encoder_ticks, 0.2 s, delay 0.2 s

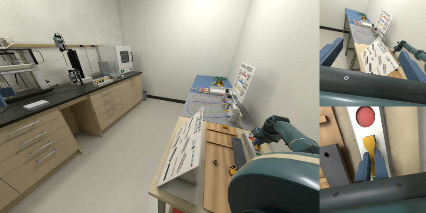R joints -3 69 19 37 -114 69 -7, 248 -815 64, 15 -19 -97, -76 -65 1, 10. L joints 46 30 5 122 -83 79 -1, 412 139 518, 34 -94 -7, -93 -35 13, 110. Torso joints 493. Base. Camera 110 -42 598, 78 -40 -49, -46 -89 0
2018,2834,2266,2466,750,2829,1970,10,2576,2385,2108,3439,1107,2946,2039,110,493,0,0,2048

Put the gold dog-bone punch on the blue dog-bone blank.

2053,2825,2238,2438,743,2813,1951,6,2576,2385,2107,3438,1106,2946,2040,110,493,0,0,2048
